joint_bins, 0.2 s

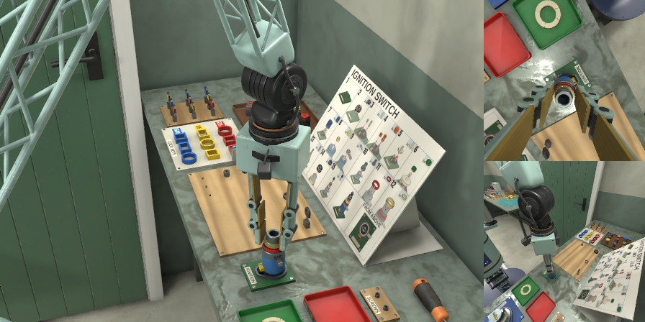R joints -25 35 124 0 21 154, 592 263 107, 0 0 -100, -78 63 0, 39. Torso joints 162. Base. Camera 267 -676 938, 23 80 -55, 96 -28 -2

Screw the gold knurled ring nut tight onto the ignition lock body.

127 128 129 125 127 169 48 128 128 128 128
